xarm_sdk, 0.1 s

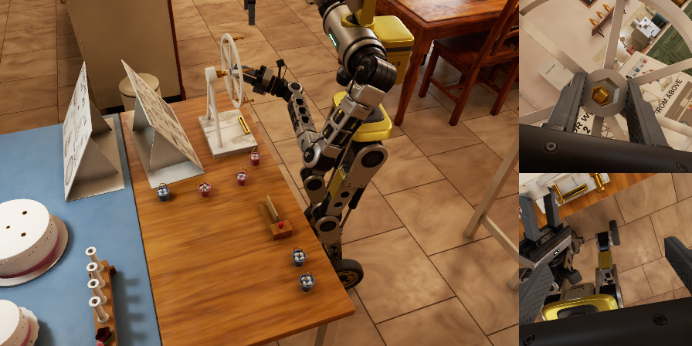R 356 -190 433, 0 0 -100, 0 -100 0, 110. L 413 -89 276, 90 -33 28, 9 -49 -87, 38. Base. Camera 527 1218 1069, -11 -70 -70, -99 14 1
right.set_servo_cartesian([355.9, -190.0, 433.3, 180.0, 0.0, 0.0])
right.set_gripper_position(850)
left.set_servo_cartesian([413.0, -89.4, 275.9, -71.9, -23.9, -118.0])
left.set_gripper_position(297)
base.move(0.0, 0.0, 0.0)

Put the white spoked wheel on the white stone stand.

right.set_servo_cartesian([355.8, -190.2, 433.3, 180.0, 0.0, 0.0])
left.set_servo_cartesian([419.3, -88.2, 274.9, -71.8, -23.9, -118.2])
left.set_gripper_position(0)
base.move(-0.1, 0.0, 0.0)
